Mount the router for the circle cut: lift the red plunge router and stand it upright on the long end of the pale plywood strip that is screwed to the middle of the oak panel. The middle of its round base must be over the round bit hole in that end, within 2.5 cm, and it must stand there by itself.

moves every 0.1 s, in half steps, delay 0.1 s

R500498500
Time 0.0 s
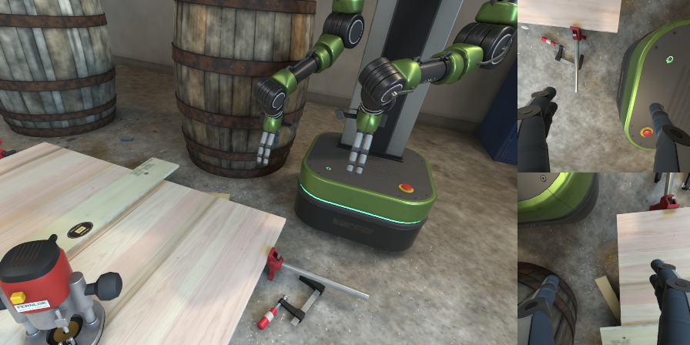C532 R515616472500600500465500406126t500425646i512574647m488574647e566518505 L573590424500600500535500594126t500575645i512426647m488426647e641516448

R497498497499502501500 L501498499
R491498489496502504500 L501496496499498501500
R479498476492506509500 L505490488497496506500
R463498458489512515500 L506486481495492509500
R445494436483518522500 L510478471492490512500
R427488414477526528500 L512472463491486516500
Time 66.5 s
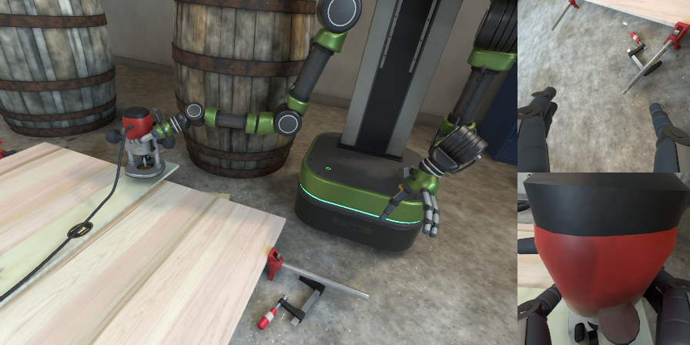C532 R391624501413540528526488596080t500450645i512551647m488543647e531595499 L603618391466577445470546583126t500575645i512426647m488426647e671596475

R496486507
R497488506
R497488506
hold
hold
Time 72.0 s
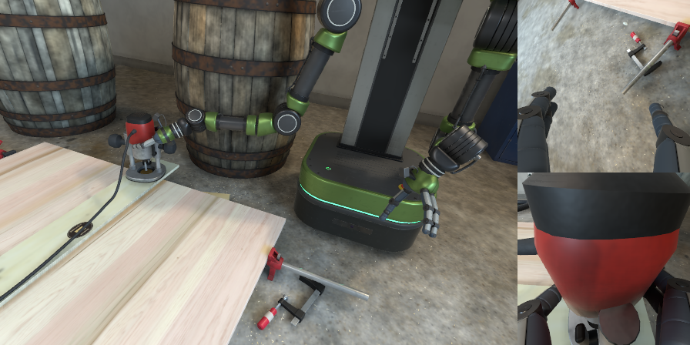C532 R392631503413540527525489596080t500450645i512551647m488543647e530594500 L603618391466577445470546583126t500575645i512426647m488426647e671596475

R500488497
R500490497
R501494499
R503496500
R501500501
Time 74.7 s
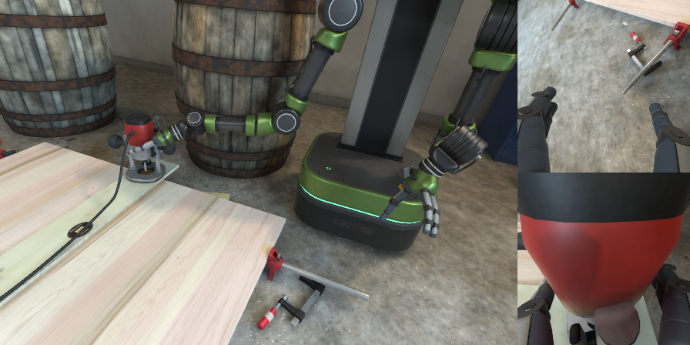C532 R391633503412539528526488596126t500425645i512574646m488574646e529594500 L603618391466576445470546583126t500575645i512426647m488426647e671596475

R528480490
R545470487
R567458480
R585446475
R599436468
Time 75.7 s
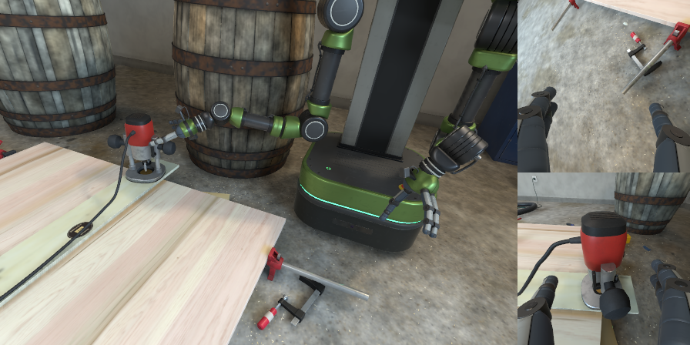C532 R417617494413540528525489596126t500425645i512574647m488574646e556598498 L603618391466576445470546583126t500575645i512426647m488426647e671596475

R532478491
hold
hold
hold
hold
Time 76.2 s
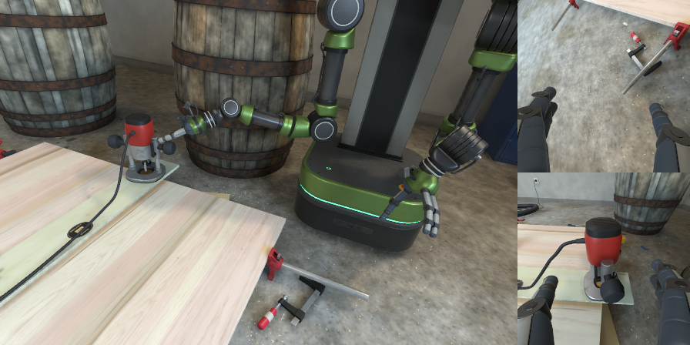C532 R424613492412539528526489596126t500425645i512574647m488574646e563598498 L603618391466576445470546583126t500575645i512426647m488426647e671596475

hold
hold
hold
hold
hold
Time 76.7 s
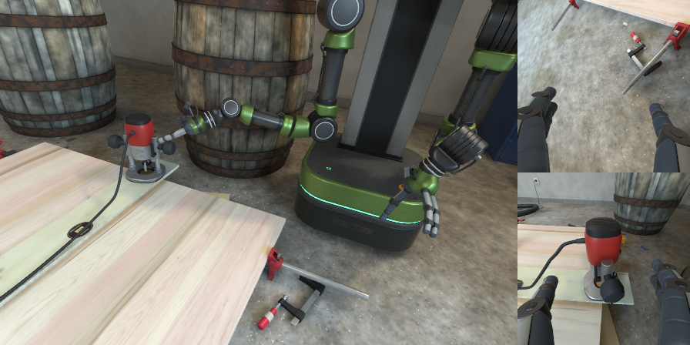C532 R424613492412539528526489596126t500425645i512574647m488574646e563598498 L603618391466576445470546583126t500575645i512426647m488426647e671596475

hold
hold
hold
hold
hold
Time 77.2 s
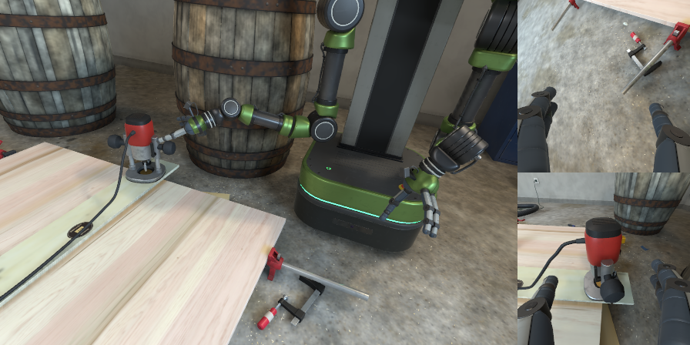C532 R424613492412539528526489596126t500425645i512574647m488574646e563598498 L603618391466576445470546583126t500575645i512426647m488426647e671596475

done
